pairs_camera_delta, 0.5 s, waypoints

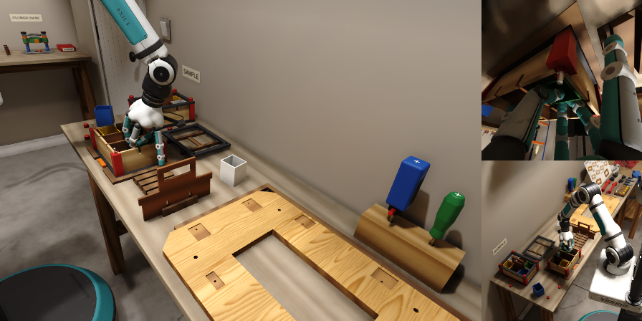R -317 -52 860, -46 75 49, -64 11 -76, 5, tips 0 -6 144, 97 -32 142, 7 11 148, -7 10 148, -89 -29 145. Base. Camera 484, 7 -86 -51

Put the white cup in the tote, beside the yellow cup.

position x=+0 y=-5 z=-2 grip=+7 thumb thumb_x=+0 thumb_y=-6 thumb_z=+1 index index_x=+9 index_y=-3 index_z=-6 middle middle_x=+1 middle_y=+1 middle_z=-1 ring ring_x=-2 ring_y=+3 ring_z=-1 little little_x=-15 little_y=-4 little_z=-9
